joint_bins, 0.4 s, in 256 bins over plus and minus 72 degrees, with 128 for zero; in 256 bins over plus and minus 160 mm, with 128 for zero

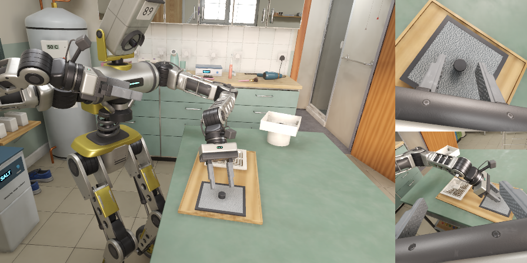R joints 59 95 -33 129 -33 46 -39, 350 -183 1163, 38 87 -31, 92 -40 0, 110. L joints 77 22 -84 91 -124 58 36, 554 -28 890, 49 -40 -77, -62 -78 0, 46. Torso joints 358. Base. Camera 897 -596 1334, -57 73 -39, 78 63 4

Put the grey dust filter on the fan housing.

128 128 128 128 128 128 128 255 125 126 127 124 126 125 127 107 128 128 128 128
